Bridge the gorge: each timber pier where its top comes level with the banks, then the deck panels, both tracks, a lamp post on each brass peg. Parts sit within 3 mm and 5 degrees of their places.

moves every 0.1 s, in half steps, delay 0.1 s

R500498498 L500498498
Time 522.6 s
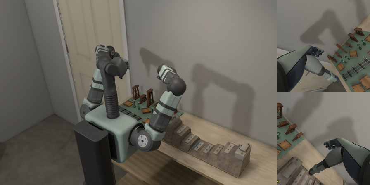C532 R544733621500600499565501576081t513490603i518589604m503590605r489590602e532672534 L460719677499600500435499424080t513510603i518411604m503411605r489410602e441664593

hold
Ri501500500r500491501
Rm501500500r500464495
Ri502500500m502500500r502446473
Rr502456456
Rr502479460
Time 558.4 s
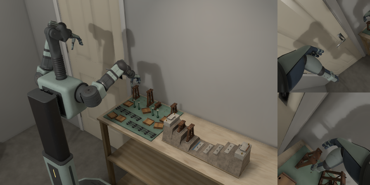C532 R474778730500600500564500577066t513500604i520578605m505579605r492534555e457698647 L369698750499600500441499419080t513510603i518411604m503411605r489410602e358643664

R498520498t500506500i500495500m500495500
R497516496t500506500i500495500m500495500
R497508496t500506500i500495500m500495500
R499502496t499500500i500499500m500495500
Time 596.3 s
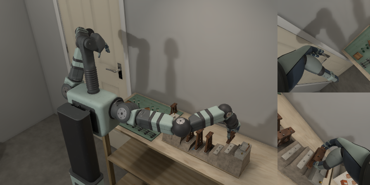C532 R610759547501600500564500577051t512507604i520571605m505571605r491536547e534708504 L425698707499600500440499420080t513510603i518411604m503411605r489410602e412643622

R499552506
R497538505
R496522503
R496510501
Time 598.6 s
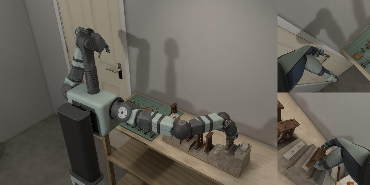C532 R611771548501600500564500577051t512507604i520571605m505571605r491536547e534711504 L425698706499600500440499420080t513510603i518411604m503411605r489410602e412643622

R498508498
R496510499
R496508499
R494508501
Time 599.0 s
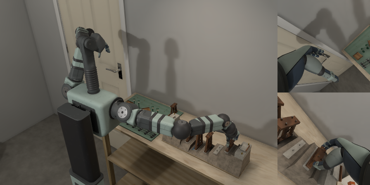C532 R611773547501600500564500577051t512507604i520571605m505571605r491536547e534711504 L425698706499600500440499420080t513510603i518411604m503411605r489410602e412643622

Rt499513499
hold
hold
hold
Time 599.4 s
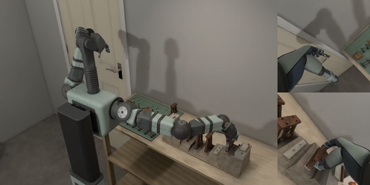C532 R611775548501600500564500577051t512507604i520571605m505571605r491536547e534712504 L425698706499600500440499420080t513510603i518411604m503411605r489410602e412643622

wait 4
Rt501508500i499496500m500496500
R498498498t500502500i500499500m500499500
Rt500499500i500501500m500501500
hold
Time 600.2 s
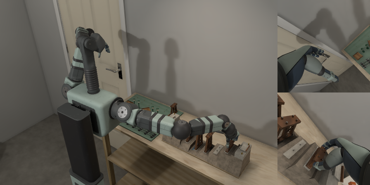C532 R611775548501600500564499577053t512506604i519572605m505572605r491536547e534712504 L425698706499600500440499420080t513510603i518411604m503411605r489410602e412643622

Ri500501500m500501500
Rt500499500i500501500m500501500
Rt500496500i500504500m500504500
Rt500492500i500507500m500507500r500499503
Rt501493500i500507500m500507500r501498505
Rt501496500r501498506
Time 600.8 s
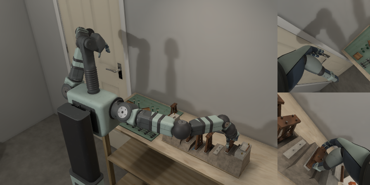C532 R611775548501600500564500577062t511502604i520576605m506576605r491536548e534711504 L425698706499600500440499420080t513510603i518411604m503411605r489410602e412643622

Rr500499505
hold
R494490501r500500502
R493468505
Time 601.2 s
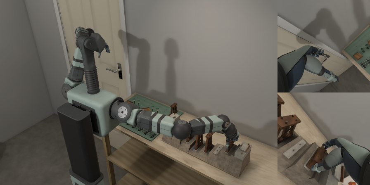C532 R611775548501600500564500577070t512498604i520581605m506581605r491534554e534711504 L425698706499600500440499420080t513510603i518411604m503411605r489410602e412643622

R485452520
R468454549
R452466577
R444482592
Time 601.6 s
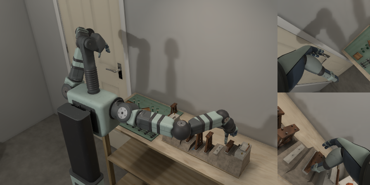C532 R608767553501600500564499577070t512498604i520581605m506581605r492534555e534712503 L425698706499600500440499420080t513510603i518411604m503411605r489410602e412643622

R441494599
R443502597
R441504599
R441506597
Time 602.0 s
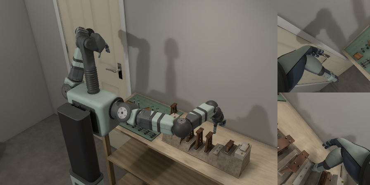C532 R597766573501600500564500577070t512498604i520581605m506581605r492534555e535708505 L425698707499600500440499420080t513510603i518411604m503411605r489410602e412643622

R441510597
R443512597
R445512596
R443514599
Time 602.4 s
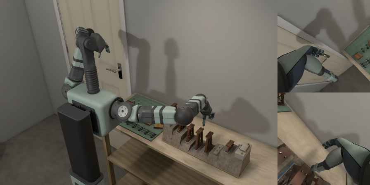C532 R585769594500600499564500577070t512498604i520581605m506581605r492534555e539698516 L425698706499600500440499420080t513510603i518411604m503411605r489410602e412643622

R443516597e514478591
R443516597
R445516596
R445514596
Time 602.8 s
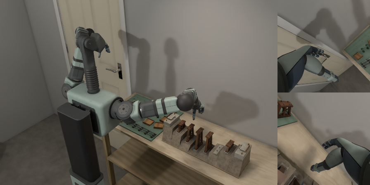C532 R574773615500600500564500577070t512498604i520581605m506581605r492534555e542692535 L425698707499600500440499420080t513510603i518411604m503411605r489410602e412643622

R443514597
R443512597
R443512597e478512604
R443512597e471516599
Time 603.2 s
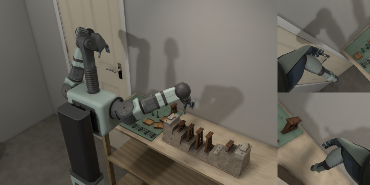C532 R562776636500600500564500577070t512498604i520581605m506581605r492534555e541690557 L425698707499600500440499420080t513510603i518411604m503411605r489410602e412643621

R444510594e465518598
R444510594e457520597
R446510592e452526591
R456512575
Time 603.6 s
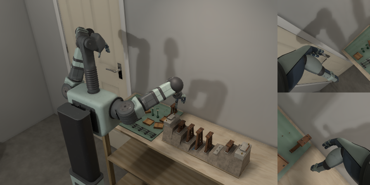C532 R551779657499600500564500577070t512498604i520581605m506581605r492534555e534694578 L425698707499600500440499420080t513510603i518411604m503411605r489410602e412643621

R465512555
R482512529
R493512509
R500510500
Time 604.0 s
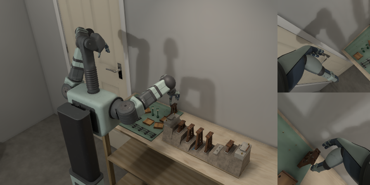C532 R543782670500600500564500577070t512498604i520581605m506581605r492534555e526698590 L425698707499600500440499420080t513510603i518411604m503411605r489410602e412643621

R500506498
hold
hold
hold
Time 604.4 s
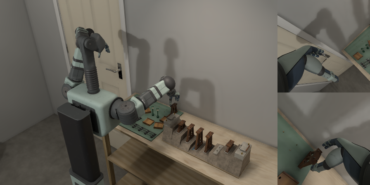C532 R544784670500600500564500577070t512498604i520581605m506581605r492534555e526699590 L425698707499600500440499420080t513510603i518411604m503411605r489410602e412643621

hold
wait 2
R501498496
hold
hold
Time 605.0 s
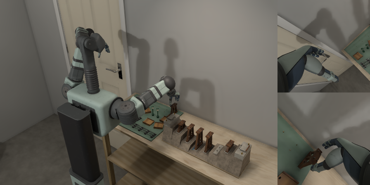C532 R544784670500600500564500577070t512498604i520581605m506581605r492534555e526699590 L425698707499600500440499420080t513510603i518411604m503411605r489410602e412643621

R500500498
hold
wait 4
R498506498t500503500i500498500m500497500
R498516498500498498500t500505500i500495500m500495500
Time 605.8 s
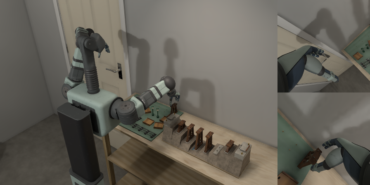C532 R544784670500600500564500577070t512498604i520581605m506581605r492534555e526699590 L425698707499600500440499420080t513510603i518411604m503411605r489410602e412643621

R498522498t500505500m500495500
R499520496500500500500t500505500i500495500m500495500
R499514496t500505500i500495500m500495500
R500508498t500505500i500495500m500495500
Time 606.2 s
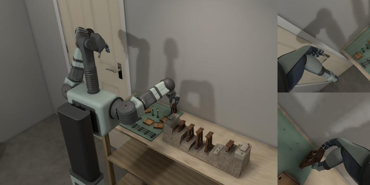C532 R544789670500600500563500577058t513504604i520575605m505575605r492534555e526702591 L425698707499600500440499420080t513510603i518411604m503411605r489410602e412643621

Rt500505500i500495500m500495500
Rt500499500i500495500m500495500
R499500496t500504500i500499500m500499500
Rt500510500i500497500m500498500r500500498
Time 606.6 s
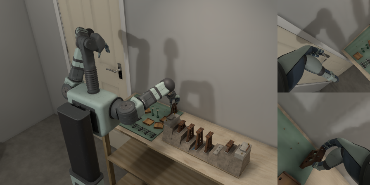C532 R544790670500600500563500577053t512504604i520570605m505570605r492534555e526703591 L425698707499600500440499420080t513510603i518411604m503411605r489410602e412643621

Rt501516499i500496500m500497499
Rt501514499m500495499r500500498
Rt501514499i500493500m500493499r500500498
Rt501513499r500500498
R498496498r500500498
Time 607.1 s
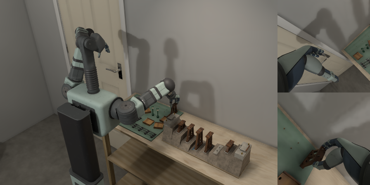C532 R544790670500600500563500577051t513507604i520571605m506571605r492534552e526703591 L425698707499600500440499420080t513510603i518411604m503411605r489410602e412643621

R498476498r500500498
R501452494
R515440464r500500498
R531442431
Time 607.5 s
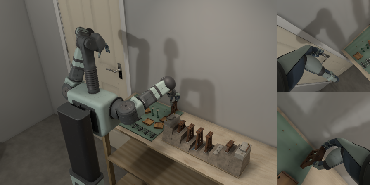C532 R544784669500600500563500577051t513507604i520571605m506571605r492534550e526700590 L425698707499600500440499420080t513510603i518411604m503411605r489410602e412643621

R542448409r500501498e549462415
R547456403
R549458400
R547456403r500501499
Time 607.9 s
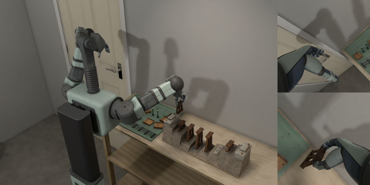C532 R553773651500600500564500577051t513507604i520571605m506571605r492535548e535690573 L425698706499600500440499420080t513510603i518411604m503411605r489410602e412643621

R544452405
R542452407
R544452405
R544452405
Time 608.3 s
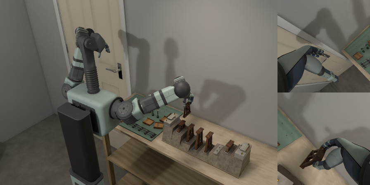C532 R563764631500600500564500577051t513507604i520571606m506571605r492536547e540685551 L425698707499600500440499420080t513510603i518411604m503411605r489410602e412643621

R545450405
R546450407e495516408
R544450407
R542448409
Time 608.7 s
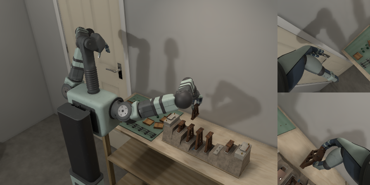C532 R573753610500600500564500577051t513507604i520571606m506571605r492536547e539686529 L425698706499600500440499420080t513510603i518411604m503411605r489410602e412643621

R542446409
R542446409
R542450407e492536455
R544464407e495544464
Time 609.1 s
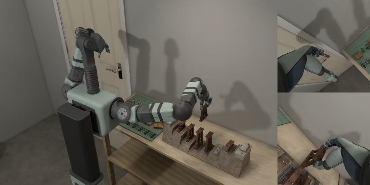C532 R583742591501600500564499577051t513507604i520571606m506571605r492536547e536692513 L425698706499600500440499420080t513510603i518411604m503411605r489410602e412643622

R544496405e496554468
R544526405
R542552409
R537564418
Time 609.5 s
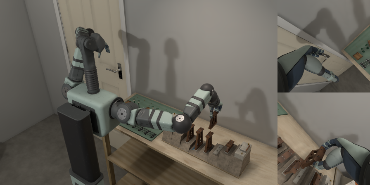C532 R593743571501600500564499577051t513507604i520571606m506571605r492536547e535704505 L425698706499600500440499420080t513510603i518411604m503411605r489410602e412643622

R529580433
R521590449e487542480
R510584472e488528486
R501570490e490516489
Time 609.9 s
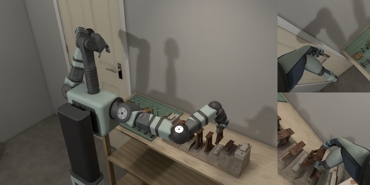C532 R599761558501600500564500577051t513507604i520571606m506571605r492536547e532715500 L425698706499600500440499420080t513510603i518411604m503411605r489410602e412643622

R496546501
R496528501t502513499i499493499
R496510501
R496504499
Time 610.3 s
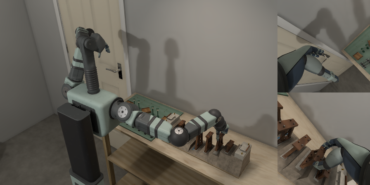C532 R599770558501600500564500577051t513507604i520571605m506571605r492536547e531718499 L425698707499600500440499420080t513510603i518411604m503411605r489410602e412643622

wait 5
R496496501
hold
hold
R496498501t499513499i499493500
hold
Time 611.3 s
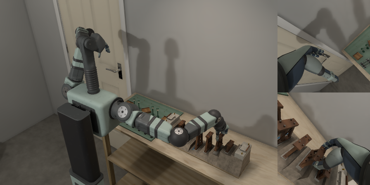C532 R599771558501600500564499577051t514507604i520571605m506571605r492536547e530718499 L425698706499600500440499420080t513510603i518411604m503411605r489410602e412643622

hold
hold
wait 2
R496500499
R497502496
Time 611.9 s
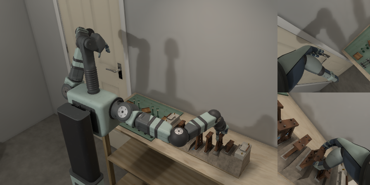C532 R599771558501600500564499577051t513507604i519571605m506571605r492536547e530718499 L425698706499600500440499420080t513510603i518411604m503411605r489410602e412643622

R497506494
R495508497
R496510499
R496510499
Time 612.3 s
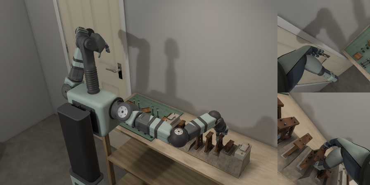C532 R599772558501600500564499577051t513507604i519571605m506571605r492536547e530719498 L425698706499600500440499420080t513510603i518411604m503411605r489410602e412643622

R498510498
R496506501
R496502501
hold
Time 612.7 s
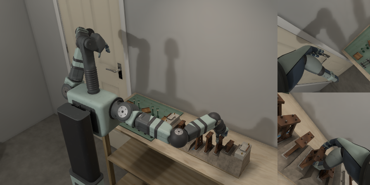C532 R599775558501600500564499577051t513507604i519571605m506571605r492536547e530719498 L425698707499600500440499420080t513510603i518411604m503411605r489410602e412643622

hold
Rt500507500i500497500m500497500
Rt500499500i500499500m500499500
Ri500501500m500501500
hold
Rt500499500i500501500m500501500
Ri500501500m500501500
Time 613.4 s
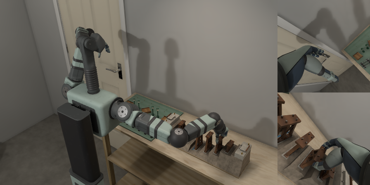C532 R599775558501600500564500577054t513505604i520572605m506572605r492536547e530719498 L425698707499600500440499420080t513510603i518411604m503411605r489410602e412643622

Rt500495500i500505500m500505500
Rt500493500i500508500m500508500r500499504
Rt500493500i500508500m500508500r500498505
Rr500498506
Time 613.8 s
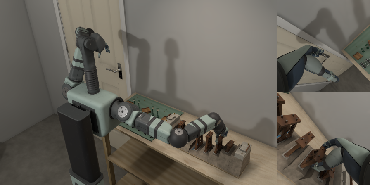C532 R599775558501600500564500577066t513500604i520579605m506578605r492535549e530719498 L425698706499600500440499420080t513510603i518411604m503411605r489410602e412643622

Rr500499504
Rr500500503
R496484501
R493462507500498500500
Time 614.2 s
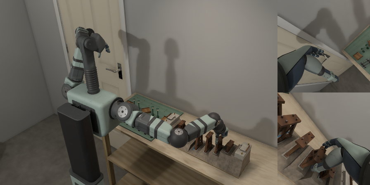C532 R599775558501600500564500577072t513497604i520582605m506582605r492534555e530719498 L425698706499600500440499420080t513510603i518411604m503411605r489410602e412643622

R478448527500494500500
R455448555500492498500
R438456577500490500500
R429464588500488500500
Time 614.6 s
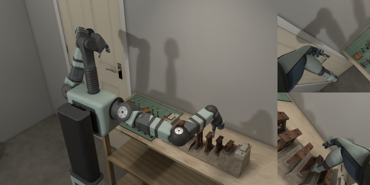C532 R593765566501600500560499580072t513497604i520582605m506582605r492534555e531717499 L425698706499600500440499420080t513510603i518411604m503411605r489410602e412643622

R427470589500486500500
R427472585500488500500
R424470581500488500500
R422466579502486500500
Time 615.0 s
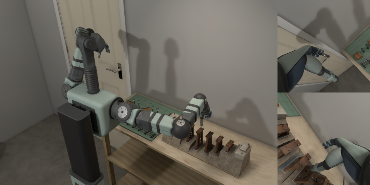C532 R578759585501600499553500585072t513497604i520582605m506582605r492534555e534710503 L425698707499600500440499420080t513510603i518411604m503411605r489410602e412643622

R420462580502486502500
R420460578500488502500
R417458574500488500500
R417456570502488500500
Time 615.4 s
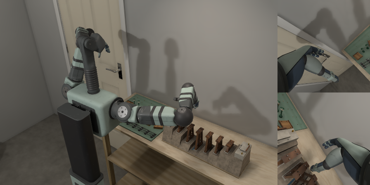C532 R562752601501600499545500589072t513497604i520582605m506582605r492534555e537699512 L425698706499600500440499420080t513510603i518411604m503411605r489410602e412643622

R414454568502486500500
R414456566500486500500
R416480562500488500500
R419518560500488500500
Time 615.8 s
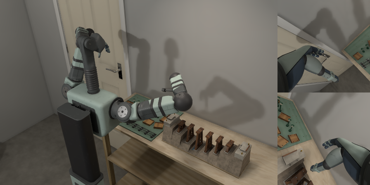C532 R545744616501600500536500593072t513497604i520582605m506582605r492534555e538686524 L425698706499600500440499420080t513510603i518411604m503411605r489410602e412643621

R430558548500490500500
R444586536500492500500e515518563
R453598527502494502500
R457602524502494502500
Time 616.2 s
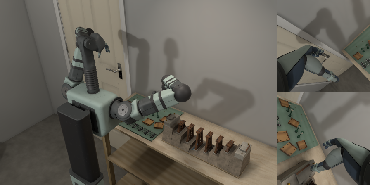C532 R531757626501600499530501596072t513497604i520582605m506582605r492534555e539683538 L425698707499600500440499420080t513510603i518411604m503411605r489410602e412643622

R459602522502494500500
R457604524
R455602524500496498500
R455602524500494500500e499562569
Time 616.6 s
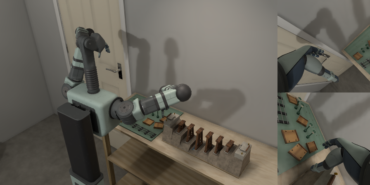C532 R522780631500600500526500596072t513497604i520582605m506582605r492534555e542691552 L425698706499600500440499420080t513510603i518411604m503411605r489410602e412643621

R461594522500494500500e498568557
R470578516502496500500
R481556511502496500500
R490536503
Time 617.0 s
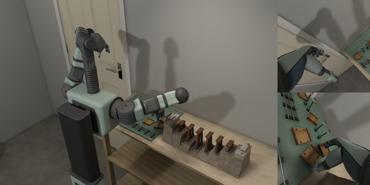C532 R515798636500600500523500597072t513497604i520582605m506582605r492534555e541703565 L425698707499600500440499420080t513510603i518411604m503411605r489410602e412643621

R496518499
R497508496
R498502498
hold
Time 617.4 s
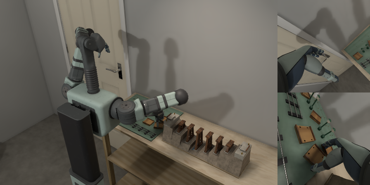C532 R514802636500600500522500598072t513497604i520582605m506582605r492534555e541707567 L425698707499600500440499420080t513510603i518411604m503411605r489410602e412643621

hold
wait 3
R502500498
hold
hold
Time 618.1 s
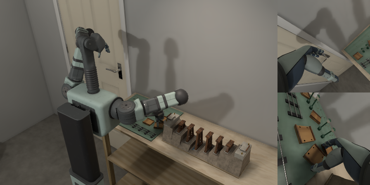C532 R514802636500600500522500598072t513497604i520582605m506582605r492534555e541707567 L425698707499600500440499420080t513510603i518411604m503411605r489410602e412643621

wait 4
R498508498t500504500i500496500m499497500
R496518499t500505500i500495500m499495500
R496522499t500505500i500495500m500495500
R498520500500502500500t500505500i500495500m500495500
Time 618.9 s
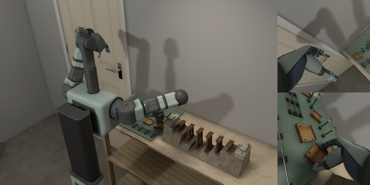C532 R514804636500600500522500598066t513500604i520579605m505579605r492534555e541709567 L425698707499600500440499420080t513510603i518411604m503411605r489410602e412643621

R498514500t500505500i500495500m500495500
R498508498t500505500i500495500m500495500
R498502498t500505500i500495500m500495500
Rt500501500i500499500m500499500
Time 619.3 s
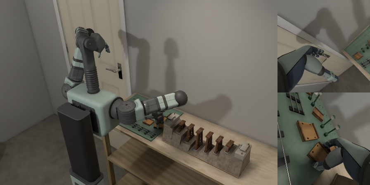C532 R514808636500600500523500597056t513505604i520574605m505574605r492534555e540711569 L425698707499600500440499420080t513510603i518411604m503411605r489410602e412643621

Rt500507500i500497500m500497499
Rt500514499i500494500m500495499r500500497
Rt501518499i500492500m500493499
hold
Rt501517499i499490500m500491499r500500498
